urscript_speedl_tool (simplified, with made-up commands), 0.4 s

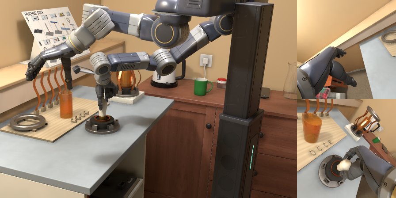R -175 529 1471, -1 100 1, 10 -1 99, 46, tips 15 16 125, 23 77 125, 6 77 125, -10 40 65, -22 39 59. L -283 315 1071, -20 98 2, 97 20 -11, 96, tips 15 12 123, 21 -106 124, 4 -106 125, -13 -107 122, -28 -104 102. Base. Camera 637, 1 32 95, 100 -4 0

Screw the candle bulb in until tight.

right: speedl(in_tool([0.002, 0.000, 0.000, 0.04, 0.03, -2.01]), a=5)
right: rq_move(131)
right: set_thumb([0.000, 0.000, 0.000])
right: set_index([0.000, 0.000, 0.000])
right: set_middle([0.000, 0.000, 0.000])
right: set_ring([0.000, 0.000, 0.000])
right: set_little([0.000, 0.000, 0.000])
left: speedl(in_tool([0.001, 0.000, 0.000, 0.00, 0.00, 0.00]), a=5)
left: rq_move(0)
left: set_thumb([0.000, 0.000, 0.000])
left: set_index([0.000, 0.000, 0.000])
left: set_middle([0.000, 0.000, 0.000])
left: set_ring([0.000, 0.000, 0.000])
left: set_little([0.000, 0.000, 0.000])
set_base([0.000, 0.000, 0.000])
